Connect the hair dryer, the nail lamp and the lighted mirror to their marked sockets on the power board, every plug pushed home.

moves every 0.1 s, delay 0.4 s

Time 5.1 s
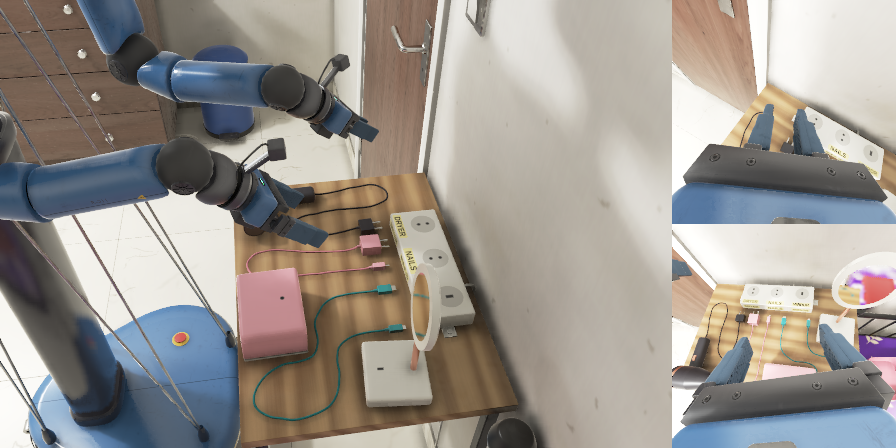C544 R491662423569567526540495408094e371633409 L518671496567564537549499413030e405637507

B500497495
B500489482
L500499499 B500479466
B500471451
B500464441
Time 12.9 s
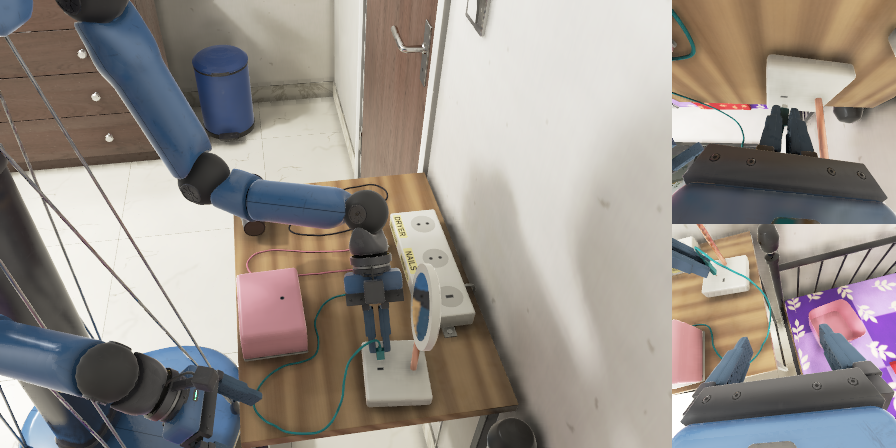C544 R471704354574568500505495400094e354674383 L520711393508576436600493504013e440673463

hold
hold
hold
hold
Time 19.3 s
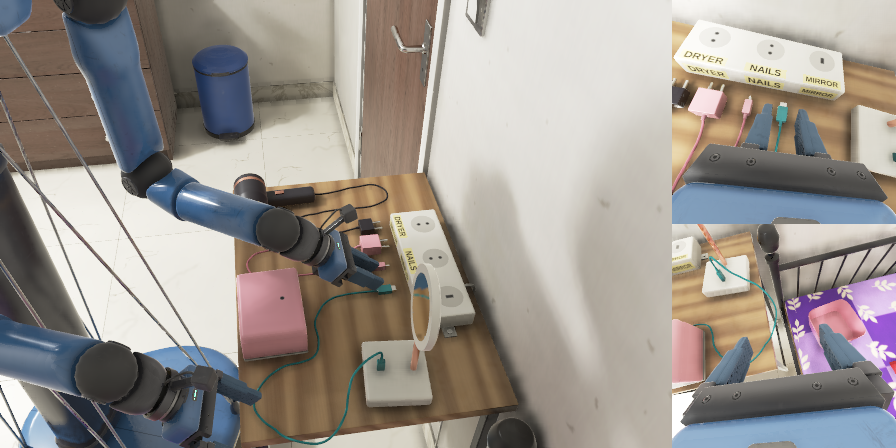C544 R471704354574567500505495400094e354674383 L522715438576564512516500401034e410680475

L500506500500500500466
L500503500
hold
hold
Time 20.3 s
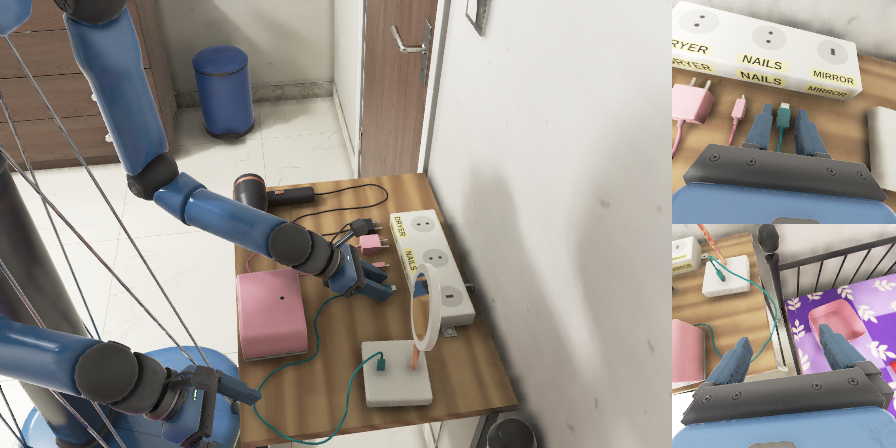C544 R471704354574567500505495400094e354674384 L526723439576564512516500401034e413680473

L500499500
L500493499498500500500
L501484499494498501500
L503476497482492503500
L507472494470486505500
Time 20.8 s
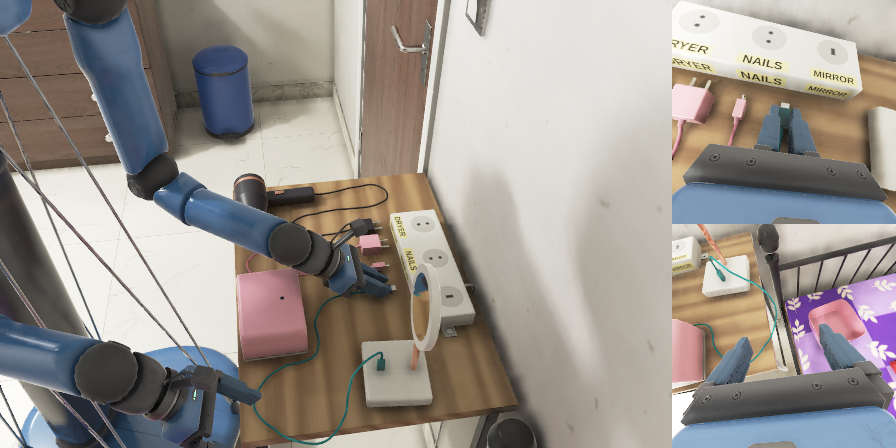C544 R471704354574567500505495400094e354674384 L525723439576564512516500401017e413680473

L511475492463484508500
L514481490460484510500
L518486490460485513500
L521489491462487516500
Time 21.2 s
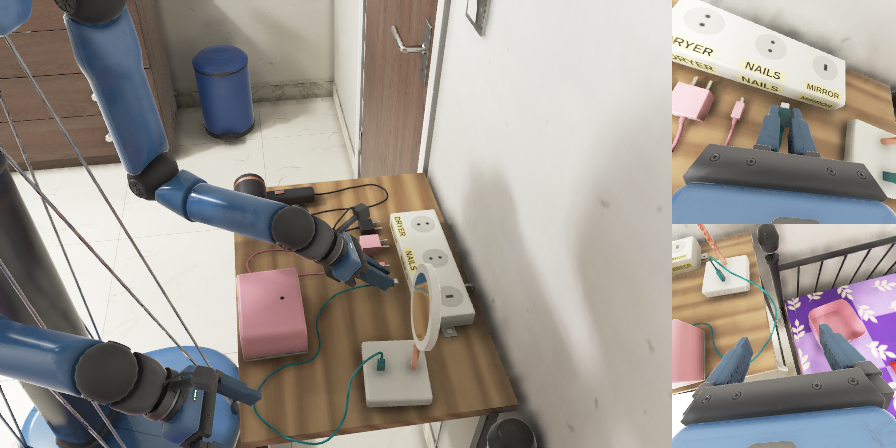C544 R471704354574567500505495400094e354674384 L526715438573568505524481405018e413680473

L524494493464488520500
L527497495466488523500
L528499496470487527500
L528501496474486531500
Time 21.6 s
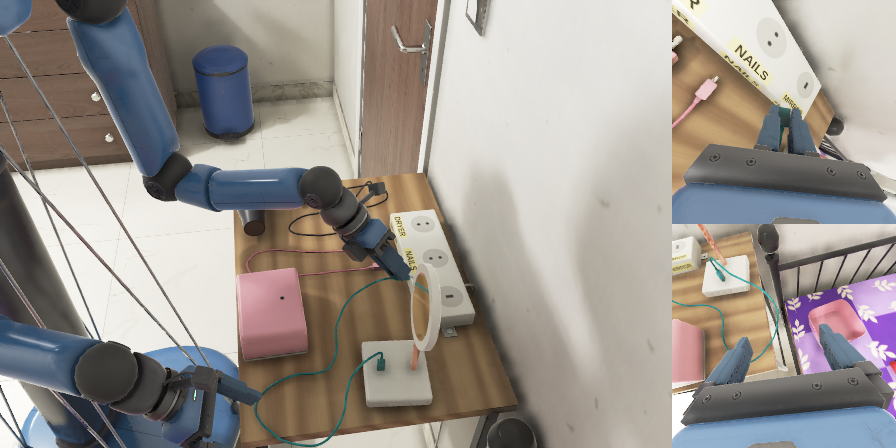C544 R471704354574567500505495400094e354674384 L533708434562575477552440439017e421679472

L525500496479486533500
L521498496484486533500
L514499497489488529500
L508501498493490523500
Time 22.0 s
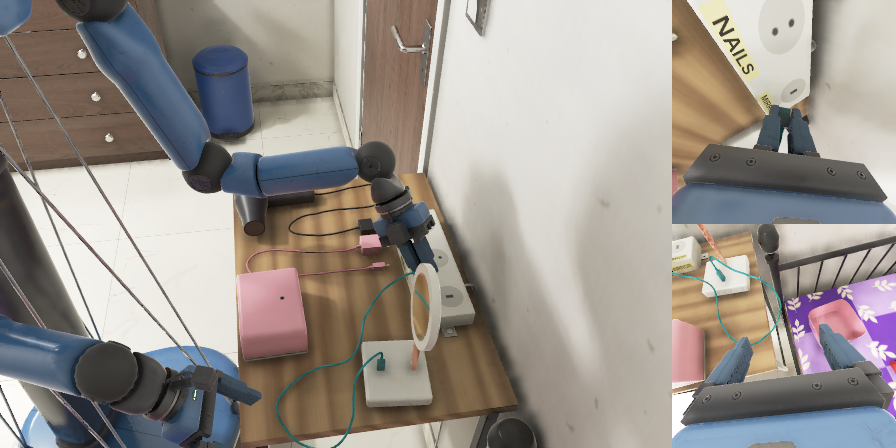C544 R471704354574567500505495400094e354674384 L546707431540577450583446483017e441674472

L503505499497494515500
L501507500499497507500
L500505500
hold
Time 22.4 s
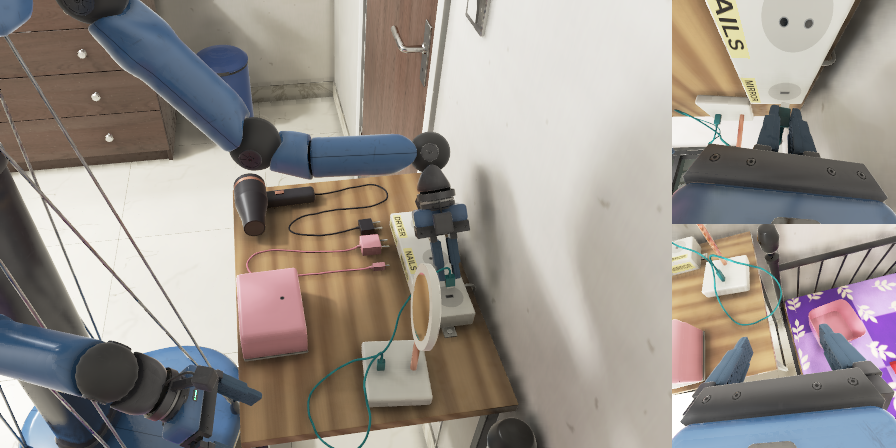C544 R471704354574568500505495400094e354674384 L554707430514577437599489510017e464661472

L500500500500500500500
hold
hold
hold
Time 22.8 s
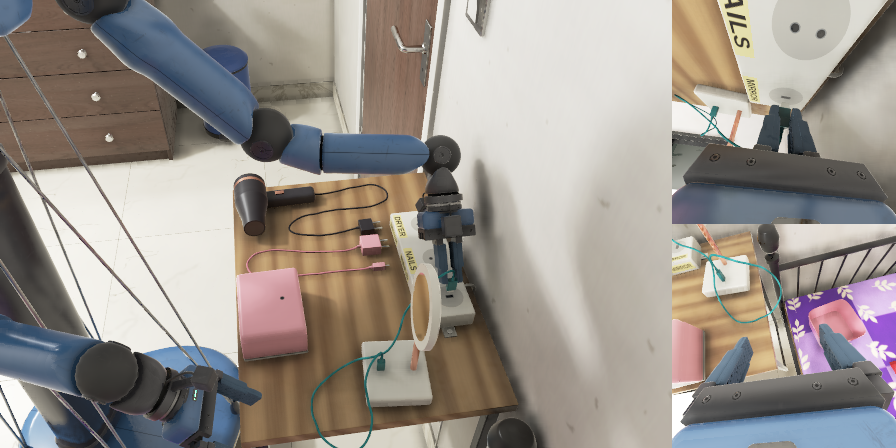C544 R471704354574567500505495400094e354674384 L554709430510577436599500514017e469656472

hold
L500501499
L500503498
L500504499
L500504499
L500505500
L500507500
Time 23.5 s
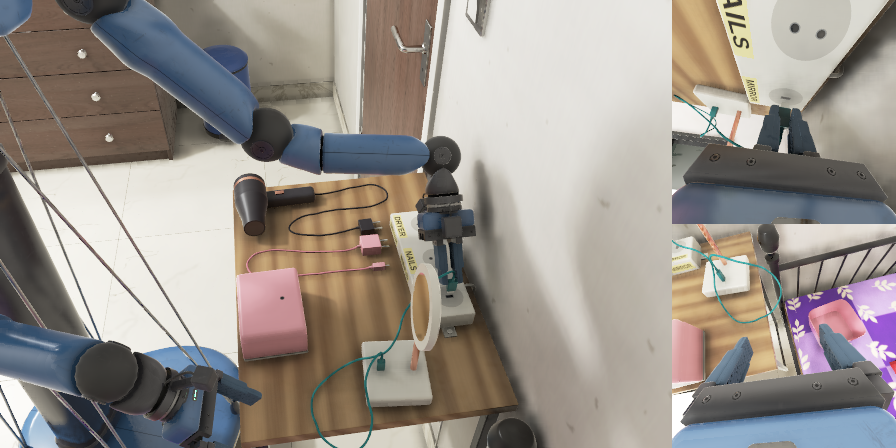C544 R471704354574567500505495400094e354674384 L555709429509576436599500515017e470656472

L500508500
L500510500
L500514500
L500516500501500501500
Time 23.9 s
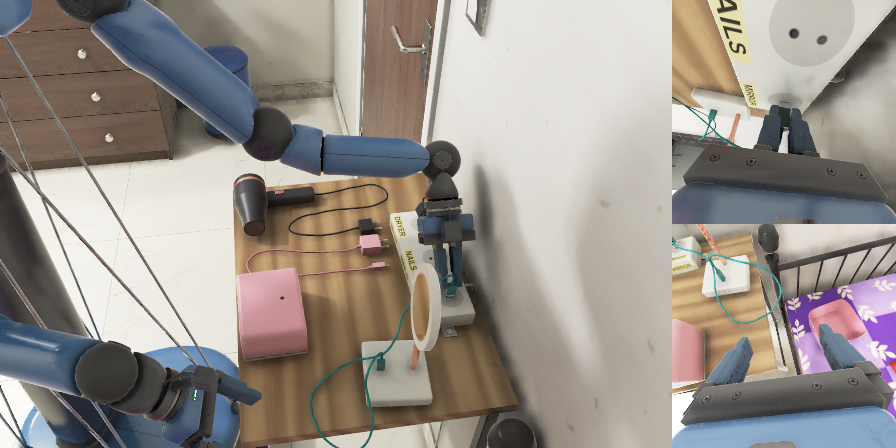C544 R471704354574567500505495400094e354674384 L555712429509576436599500514017e470655472

L500516500
L500516500
hold
L500515500
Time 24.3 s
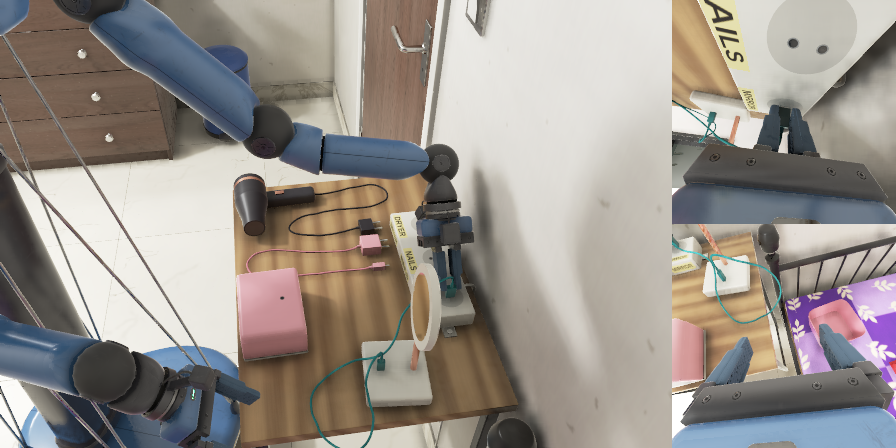C544 R471703354574567500505495400094e354674384 L554714429510575435599500514017e471654472

L500511500
L500506500
L500502499
L500498499
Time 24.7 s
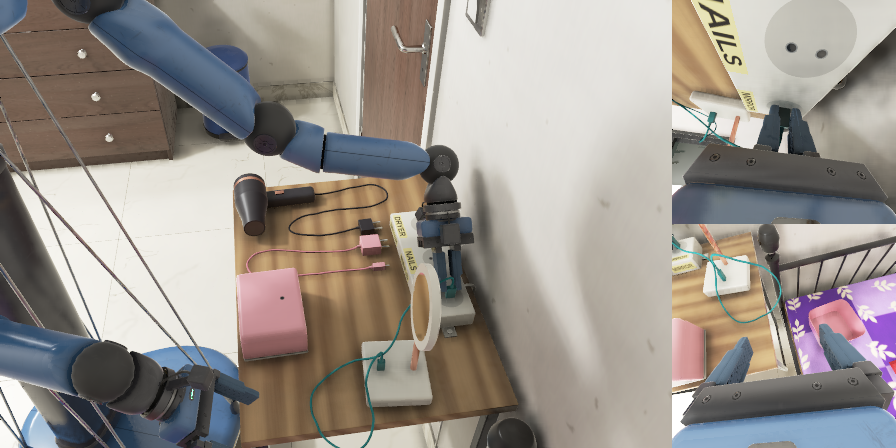C544 R470703354574567500505495400094e354674384 L555714429509575434599500514017e472653473

hold
hold
L500498500
hold
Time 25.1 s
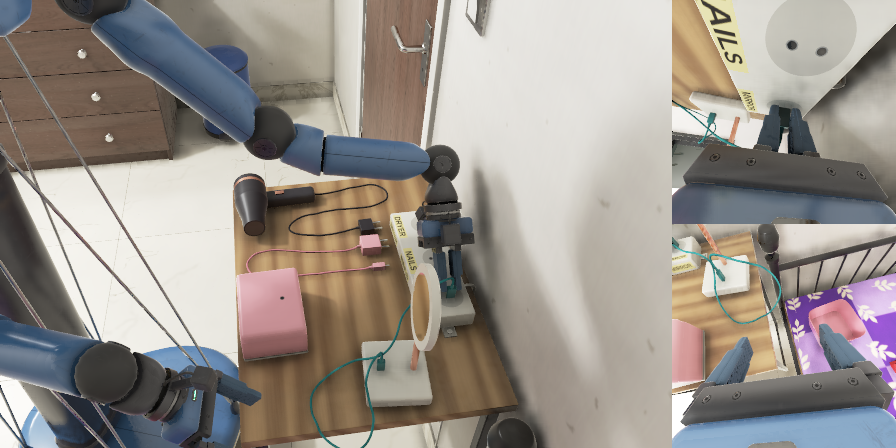C544 R471704354574567500505495400094e354674384 L555714429509576436599500514017e471655472

L500498500500500500513
hold
hold
hold
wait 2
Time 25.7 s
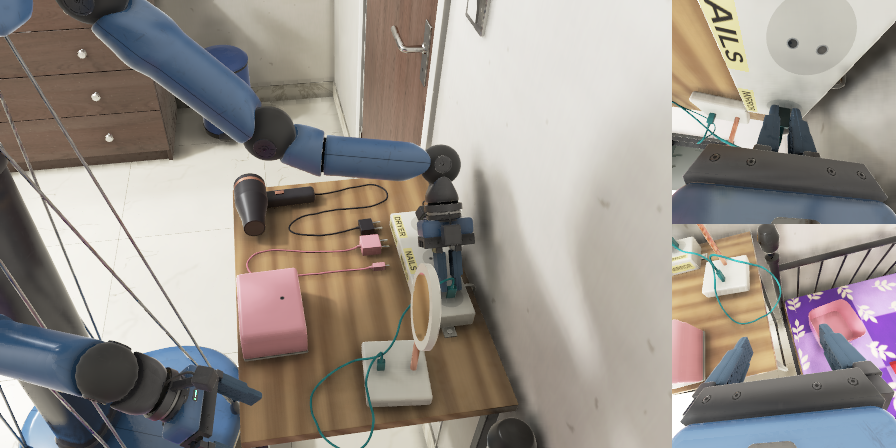C544 R471704354574568500505495400094e354674384 L555714429509577437599501514017e471655472

L499500501
L499494506500501498500
L497490511501502494500
L492491515505504485500
